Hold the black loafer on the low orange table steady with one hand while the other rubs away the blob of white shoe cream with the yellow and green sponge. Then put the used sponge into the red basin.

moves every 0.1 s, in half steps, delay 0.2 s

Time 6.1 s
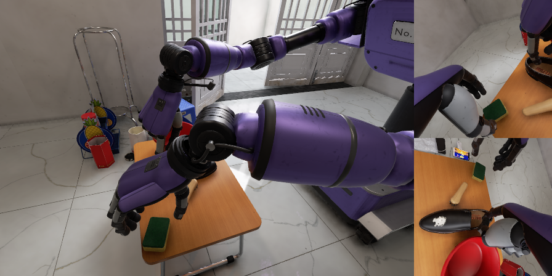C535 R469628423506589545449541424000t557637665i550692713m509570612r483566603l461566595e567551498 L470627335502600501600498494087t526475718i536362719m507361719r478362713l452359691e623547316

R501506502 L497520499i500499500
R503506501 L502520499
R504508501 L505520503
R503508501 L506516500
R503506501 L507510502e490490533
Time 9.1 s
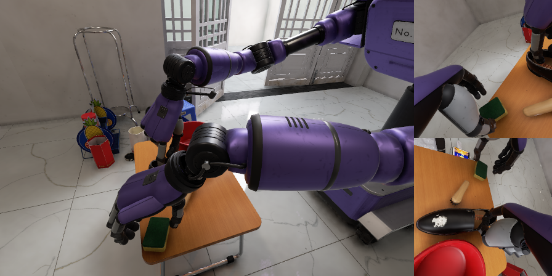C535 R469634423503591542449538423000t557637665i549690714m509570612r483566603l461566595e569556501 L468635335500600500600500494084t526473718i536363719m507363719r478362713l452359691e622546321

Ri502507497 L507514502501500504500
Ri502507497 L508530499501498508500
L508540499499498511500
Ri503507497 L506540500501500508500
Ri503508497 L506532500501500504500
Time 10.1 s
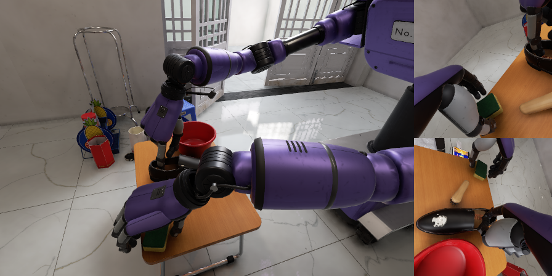C535 R468634423504591542449538423000t557637665i551692712m509570612r483566603l461566595e569556501 L467647335493600501600507495084t526473718i536363719m507363719r478362713l452359691e625555318

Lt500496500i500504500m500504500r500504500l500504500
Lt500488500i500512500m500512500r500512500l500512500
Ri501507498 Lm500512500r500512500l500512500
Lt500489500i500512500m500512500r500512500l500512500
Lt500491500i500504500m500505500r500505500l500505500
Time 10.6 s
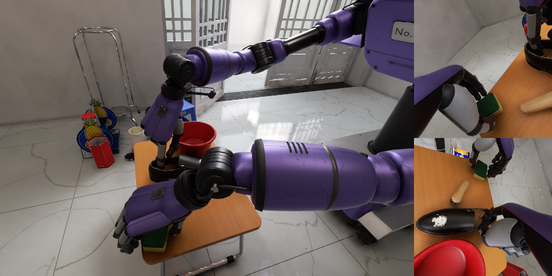C535 R468634423504591542449538423000t557637665i551692712m509570612r483566603l461566595e569556501 L467648335493600500600507495064t526463718i536373719m507373719r478372713l452369691e626555318

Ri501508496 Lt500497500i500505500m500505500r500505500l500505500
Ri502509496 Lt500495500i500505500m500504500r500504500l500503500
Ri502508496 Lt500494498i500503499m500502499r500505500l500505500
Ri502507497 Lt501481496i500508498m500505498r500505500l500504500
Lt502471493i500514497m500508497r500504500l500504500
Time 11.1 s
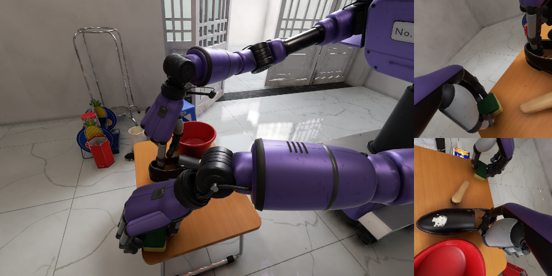C535 R469634423504591542449538423000t557637665i551694712m509570612r483566603l461566595e569556501 L467647335493600500600507495053t526459718i536380719m507380720r478381713l452378691e626555318

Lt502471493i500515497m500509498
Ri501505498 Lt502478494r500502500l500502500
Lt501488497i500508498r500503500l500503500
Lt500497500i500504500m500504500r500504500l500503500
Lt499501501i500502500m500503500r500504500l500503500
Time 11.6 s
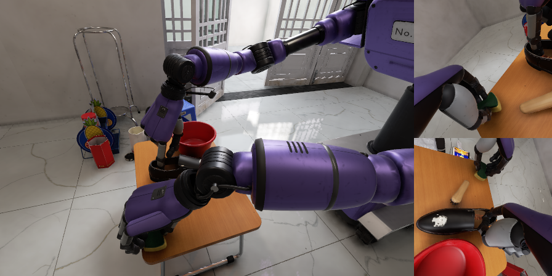C535 R469634423504591542449538423000t557637665i551693712m509570612r483566603l461566595e569556501 L467647335493600500600507495028t528440714i537387718m507385718r478385713l452383691e626555318

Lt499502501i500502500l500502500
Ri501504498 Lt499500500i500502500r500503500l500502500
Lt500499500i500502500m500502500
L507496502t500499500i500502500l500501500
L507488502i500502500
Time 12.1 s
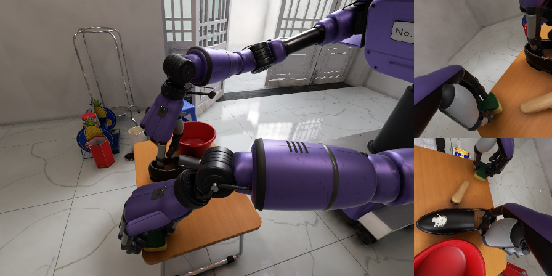C535 R469634423504591542449538423000t557637665i550693712m509570612r483566603l461566595e569556500 L467647335493600500600507495039t527450717i537385719m507385719r478389713l452386691e626555318

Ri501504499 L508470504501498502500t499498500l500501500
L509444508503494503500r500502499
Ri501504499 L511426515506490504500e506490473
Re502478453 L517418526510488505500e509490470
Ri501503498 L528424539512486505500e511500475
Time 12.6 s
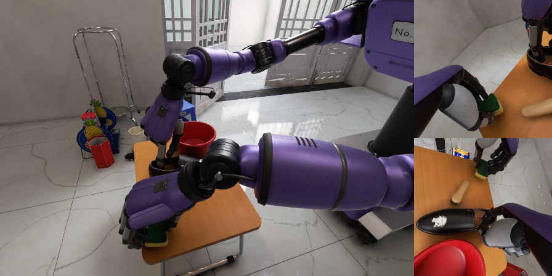C535 R468634423504591542449538423000t557637665i550693712m509570612r483566603l461566595e569556500 L468637337489599501599511501043t526454719i537384720m507385720r478390713l452387691e629556308

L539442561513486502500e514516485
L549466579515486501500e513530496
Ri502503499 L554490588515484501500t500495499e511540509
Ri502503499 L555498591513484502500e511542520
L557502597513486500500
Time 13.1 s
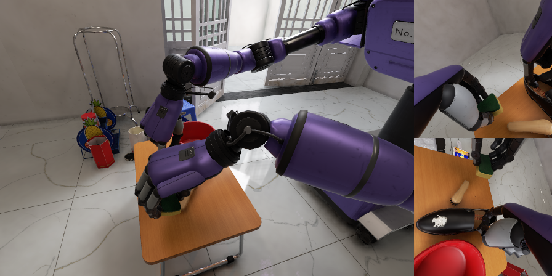C535 R468634423504591542449538423000t557637665i550693712m509570612r483566603l461566595e568555501 L479623354478597510596520520043t526454719i537384720m507385720r478390713l452387691e638563296

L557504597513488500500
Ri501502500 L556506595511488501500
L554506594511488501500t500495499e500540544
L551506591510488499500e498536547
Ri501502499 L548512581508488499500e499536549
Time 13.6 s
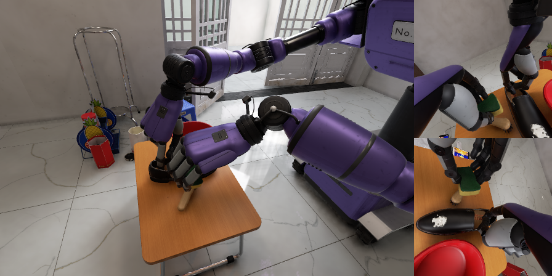C535 R468634423504591542449538423000t557637665i551693712m509570612r483566603l461566595e568555501 L494623379468593517590524537044t527454719i537384720m507385719r478390713l452387691e644577301

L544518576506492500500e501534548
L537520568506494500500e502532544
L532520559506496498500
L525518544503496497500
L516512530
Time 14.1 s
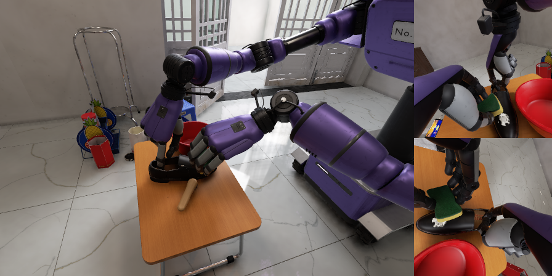C535 R468634423503591542449538423000t557637665i550693712m509570612r483566603l461566595e568555501 L505627398463591520585524548044t527454719i537384720m507385719r478390713l452387691e646587312

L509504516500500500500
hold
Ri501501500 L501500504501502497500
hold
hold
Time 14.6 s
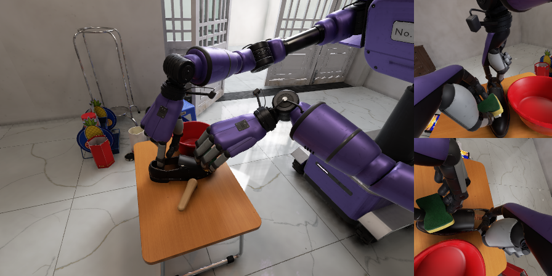C535 R468634423503591542449538423000t557637665i551693712m509570612r483566603l461566595e568555501 L507628402463591520584523549044t527455719i537384720m507385719r478390713l452387691e646589315

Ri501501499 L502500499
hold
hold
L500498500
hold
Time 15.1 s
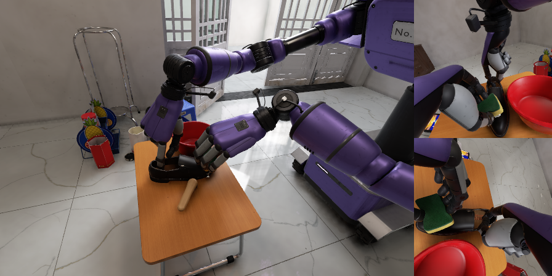C535 R468634423503591542449538423000t557637665i551692712m509570612r483566603l461566595e568555501 L508628402464591521584523549044t527455719i537384720m507385719r478390713l452387691e646589314

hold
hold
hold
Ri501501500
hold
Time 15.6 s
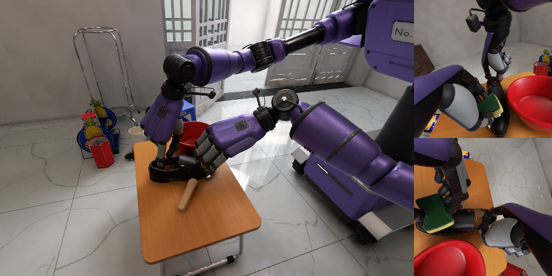C535 R468634423503591542449538423000t557637665i551693712m509570612r483566603l461566595e568555501 L507628402464591521584523549044t527455719i537384720m507385719r478390713l452387691e646589314

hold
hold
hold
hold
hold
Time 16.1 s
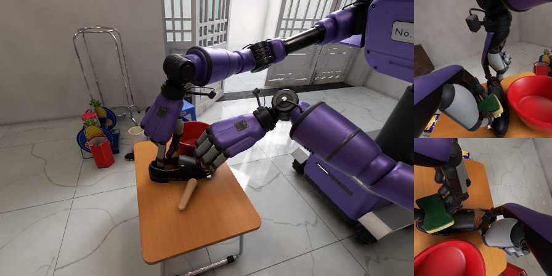C535 R468634423503591542449538423000t557637665i550692712m509570612r483566603l461566595e568555501 L507628402464591521584523549044t527455719i537384720m507385719r478390713l452387691e646589314

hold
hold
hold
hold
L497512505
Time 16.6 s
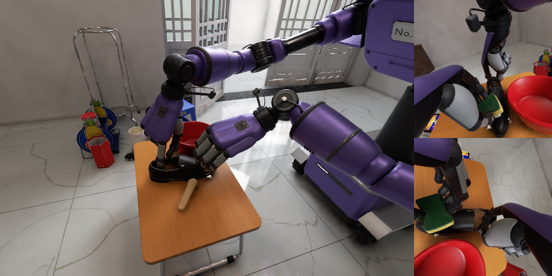C535 R468634423503591542449538423000t557637665i550692712m509570612r483566603l461566595e568555501 L507628402464591521584523549044t527455719i537384720m507385719r478390713l452387691e646589314

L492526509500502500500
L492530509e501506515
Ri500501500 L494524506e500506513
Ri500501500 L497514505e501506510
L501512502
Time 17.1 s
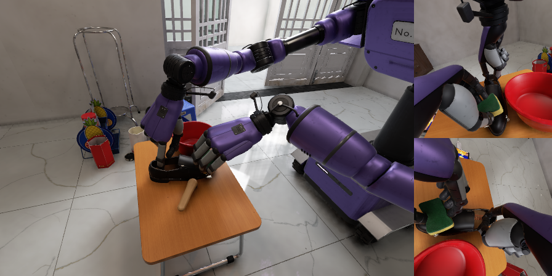C535 R468634423503591542449537423000t557637665i551693712m509570612r483566603l461566595e568555501 L505634404464591521585522548044t527454719i537384720m507385719r478390713l452387691e646589316

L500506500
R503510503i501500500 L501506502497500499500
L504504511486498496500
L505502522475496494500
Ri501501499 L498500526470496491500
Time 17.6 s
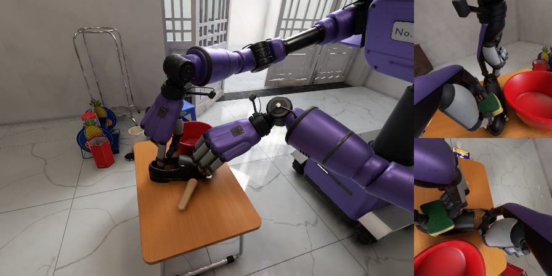C535 R468634423503591542449537422000t557637665i550692713m509570612r483566603l461566595e568555501 L506635404465592517585524547043t527454718i537384720m507385719r478390713l452387691e645589319

L487498523467496490500e447458576
L478496524467496490500e441440576
L478494524468498492500e441430576
L492498526468498492500e450432573
L507502523473498494500e463446560
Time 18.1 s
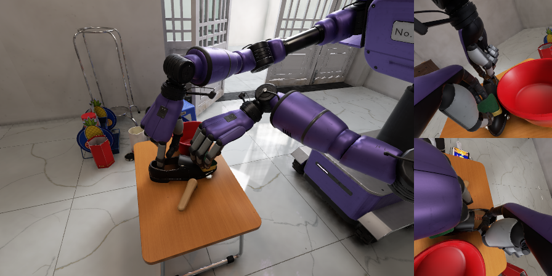C535 R468634423503591542449537423000t557637665i550693712m509570612r483566603l461566595e568555501 L503635409472595488585530543044t525455718i537385720m506385719r478390713l452387691e631576337

L524504509496500499500e487474498
L529506491520504504500e507496432
L510502473533506506500e520512407
L488500468537506503500e526520418
L474496464535504503500e528522432
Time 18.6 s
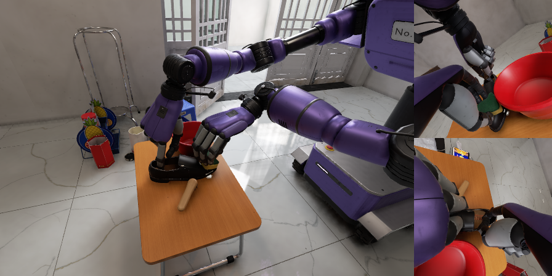C535 R468634423504591542449538423000t557637665i551692712m509570612r483566603l461566595e568555501 L506635409469594489584533543044t527454718i537384720m506385719r478390713l452387691e628569331

Ri500500501 L472494465533504506500e533524439
L497502472534504508500e544536435
L527510481533502510500e557550431
L546518485532502513500e566562432
Ri501501499 L543522490529502512500e562556446
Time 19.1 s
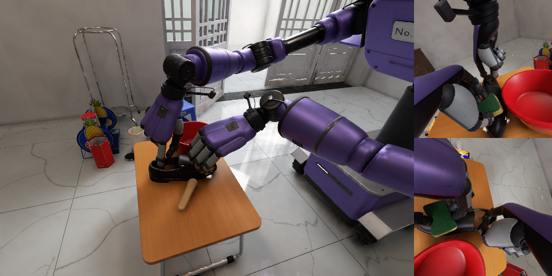C535 R468634423504591542449538423000t557637665i550692713m509570612r483566603l461566595e568555501 L504635404465591520585522547044t527455719i537384720m507385719r478390713l452387691e638575311

L508510499507500502500
Ri501501499 L471492507483498493500
L452482516468496487500
L456484514465494488500
L486492521465496490500e446460585
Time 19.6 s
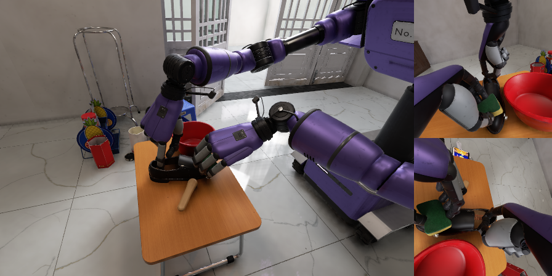C535 R468634423503591542449538423000t557637665i550693712m509570612r483566603l461566595e568555501 L504635404464591520585523548044t527456719i537385720m507386719r478390713l452387691e638576311

L520500529466496492500e462474576
L536506534467496494500e472488576
L533512536466496492500e475492586
L500504527466496492500e472480600
L470496518470496493500e470472600
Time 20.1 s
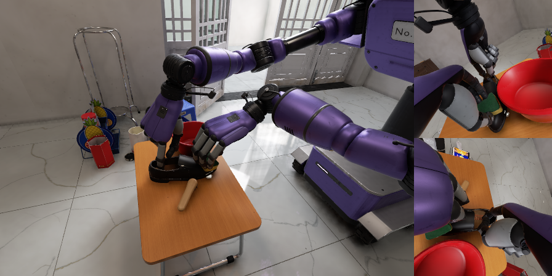C535 R468634423504591542449538423000t557637665i550692712m509570612r483566603l461566595e568555501 L507636409471595490585531543043t527454718i537384720m506385720r478390713l452387691e628568331

L460490498492500496500
L467488481515504501500
L495496478521504506500
Ri501500501 L527506493515502506500
L545512502510502505500
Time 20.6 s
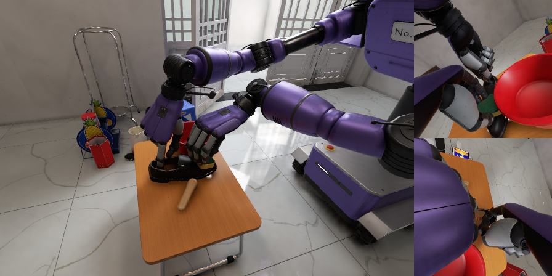C535 R468634423503591542449537423000t557637665i550693712m509570612r483566603l461566595e568555501 L501634409474595485586530542044t526456719i537385720m507385719r478390713l452387691e625564337

L540512502508502504500e520526470
Ri501501499 L508506493509500501500e511512482
Ri501502499 L477498488510500499500e504502492
L460492481510502499500e501498496
Ri500501499 L462490481511502503500e503500491
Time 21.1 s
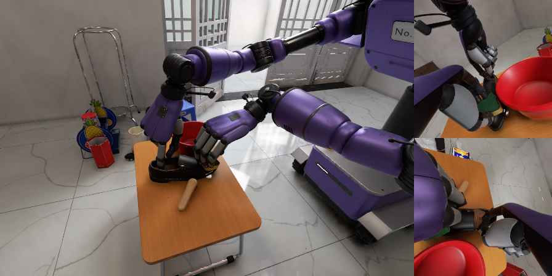C535 R468634423503591542449537423000t557637665i550692713m509570612r483566603l461566595e568555501 L505635408470595494585529544044t526455719i537385720m507386719r478390713l452387691e629569328

L494498487512500505500
L526506496512500505500
Ri501500500 L527508500
hold
L503504501500500500500
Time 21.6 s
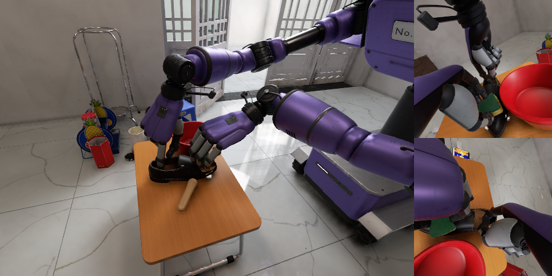C535 R468634423504591542449538423000t557637665i550692712m509570612r483566603l461566595e568555501 L504635406468595503585527545044t527454718i537384720m507385719r478390713l452387691e631571322

hold
hold
L521508501503500501500
L535510503507502502500
L512506498
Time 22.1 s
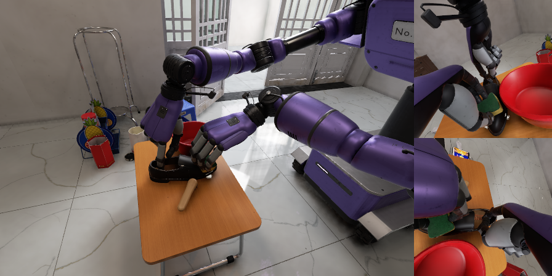C535 R468634423503591542449538423000t557637665i551692712m509570612r483566603l461566595e568555501 L506635407468595504585527546044t527454718i537384720m506385719r478390713l452387691e632572321

L477498493504500499500e494496506
L460492492e483484518
Ri500500501 L463490491497500499500
L492496501494500500500
L525504511494498500500
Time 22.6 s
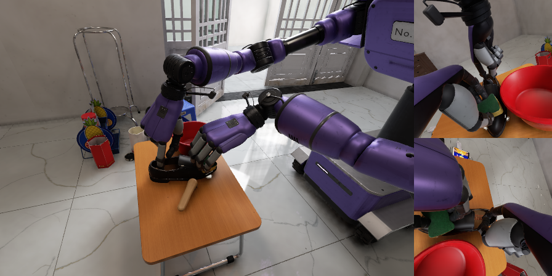C535 R468634423503591542449537423000t557637665i550693712m509570612r483566603l461566595e568556501 L502635406469595506585525546044t526456719i537385720m507386719r478390713l452387691e631570320

L541510516490498501500
Ri501501499 L537512517489498499500e499510523
Ri501502499 L506506513489498497500e488494535
Ri501501499 L478494505488498495500
L484480503
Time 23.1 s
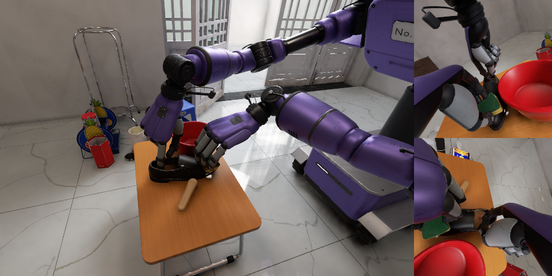C535 R468634423504591542449538423000t557637665i550692713m509570612r483566603l461566595e568555501 L507635408468595498584529545044t527454718i537384720m507385719r478390713l452387691e630570324

L501462502
L511442501e493484492
L509428503e491476490
L507424502e489474497
L503434501e490476501
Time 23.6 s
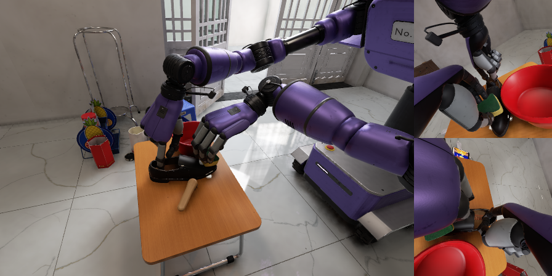C535 R468634423504591542449538423000t557637665i550693712m509570612r483566603l461566595e568555501 L506624408469595495585529544044t526455719i537384720m507385719r478390713l452387691e627564325

L502462499
L500488500
hold
hold
hold
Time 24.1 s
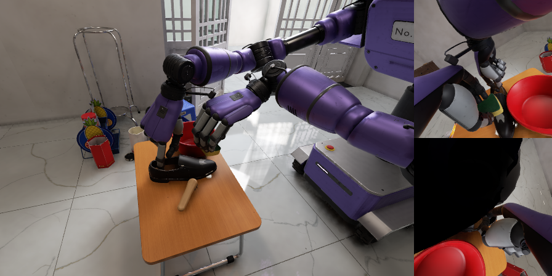C535 R468634423503591542449537423000t557637665i550692712m509570612r483566603l461566595e568555501 L507615408471595495585528544044t526455718i537384720m507385719r478390713l452387691e626560325

hold
L502500499
hold
L502500499
Ri500500501 L502500499
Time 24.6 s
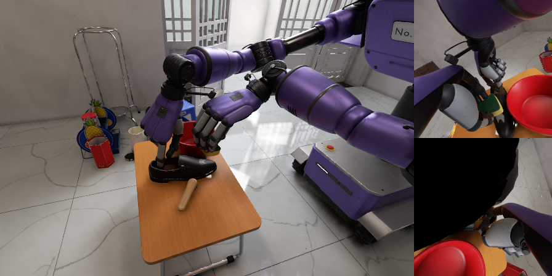C535 R468634423503591542449537423000t557637665i550692712m509570612r483566603l461566595e568555501 L507615408470595495585529544044t526455718i537384720m507385719r478390713l452387691e626560325

hold
hold
Ri501501499 L506502492501498496500
Ri501502498 L513504481501494491500
L524510463501490485500
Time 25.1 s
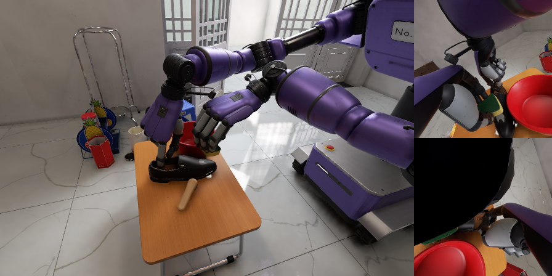C535 R468634423503591542449537422000t557637665i550692713m509570612r483566603l461566595e568555501 L507615407471596495585528545044t526455718i537384720m507385719r478390713l452387691e626560324

Ri501501499 L534516451503486478500e505506490
L537526446505484477500e505508490
Ri501500500 L533536451503484478500
L522550465501488483500
L513560481498494488500
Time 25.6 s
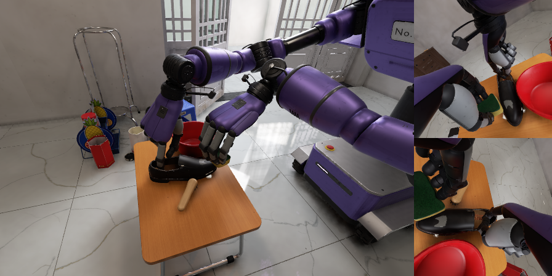C535 R468634423504591542449538423000t557637665i550693712m509570612r483566603l461566595e568555501 L516622395489599496582511556044t526455718i537384720m507385719r478390713l452387691e628562320

Ri500500501 L504566494e507526521
L501564502497498499500e507526521
L499558504e509528520
L500556506e510530518
L499540504
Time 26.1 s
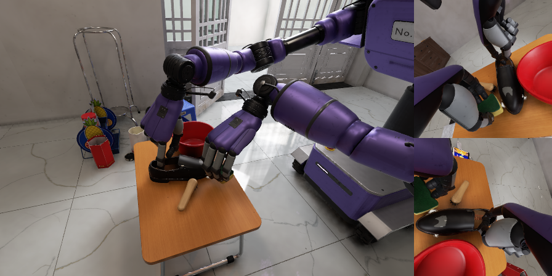C535 R468634423503591542449537422000t557637665i550692713m509570612r483566603l461566595e568555501 L518639393495600495581506559044t526455718i537384720m507385719r478390713l452387691e630568323

L499522503
L499510504
L499510504
L499510503
Ri501500499 L499506503
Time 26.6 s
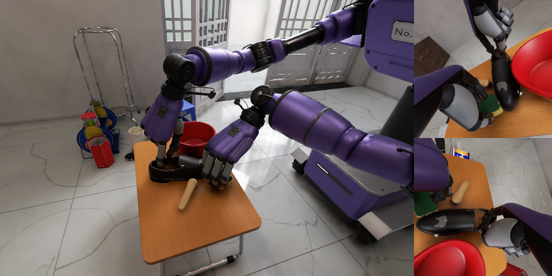C535 R468634423503591542449537422000t557637665i550692713m509570612r483566603l461566595e568555501 L517646394495600495581507559044t526455718i537384720m507385719r478390713l452387691e631571325

L499504503
L501504504
L501506502
L501506502
L504504505
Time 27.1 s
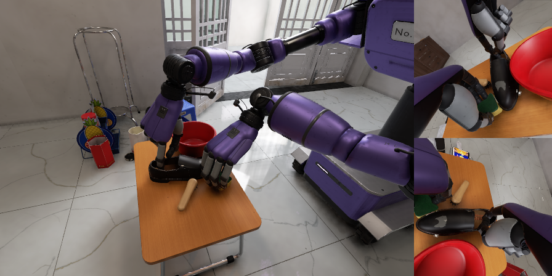C535 R468634423503591542449538423000t557637665i550693712m509570612r483566603l461566595e568555501 L517647394494600495580507559044t526455718i537384720m507385719r478390713l452387691e631572326

Ri501499501 L506502506
L500502500
L492502494
L497502499
L508500506
